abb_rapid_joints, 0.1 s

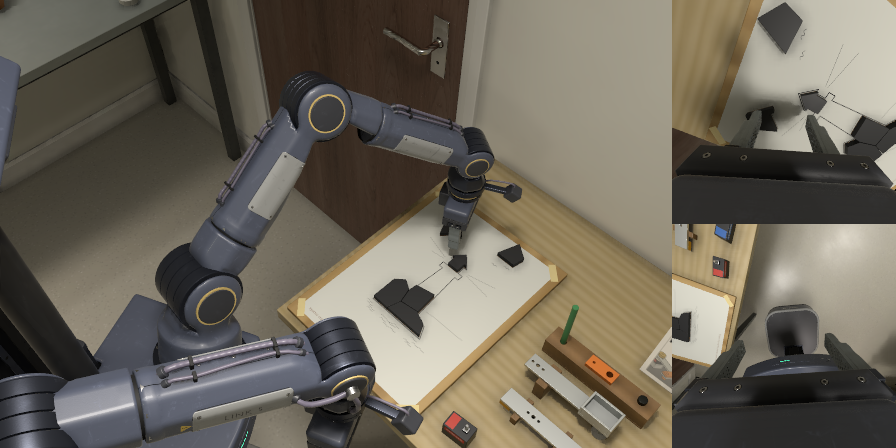R joints -58 31 -18 87 -6 77 43, 374 47 274, 0 0 -100, 0 -100 0, 110. L joints 58 37 16 75 -28 57 -35, 391 601 51, 0 0 -100, -4 -100 0, 61. Torso joints 509. Base. Camera 542 -274 1194, -27 55 -79, 93 38 -5
T_ROB_R: MoveAbsJ [-58.3,31.0,-18.5,87.3,-5.7,76.6,43.1], vmax, fine, tool0;
T_ROB_R: g_MoveTo 110.0;
T_ROB_L: MoveAbsJ [57.7,36.8,16.1,74.8,-28.2,57.5,-35.1], vmax, fine, tool0;
T_ROB_L: g_MoveTo 61.0;
Set_torso [508.6];
Set_base [0.0,0.0,0.0];

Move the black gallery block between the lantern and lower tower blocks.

T_ROB_L: MoveAbsJ [58.2,37.7,13.1,69.8,-24.6,59.8,-25.5], vmax, fine, tool0;
T_ROB_L: g_MoveTo 63.3;
Set_base [-0.2,-0.1,0.0];
